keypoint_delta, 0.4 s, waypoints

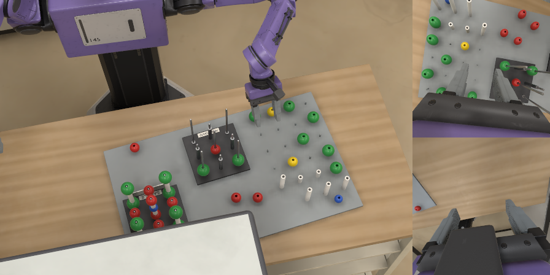R -664 1453 744, 0 100 0, -99 0 -13, 94. L 112 1553 878, 12 91 -41, -96 -1 -29, 49. Base. Camera 2542, -4 88 47, 100 4 0

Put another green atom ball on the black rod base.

R500500500 L611586516501500501501499501 B500500500
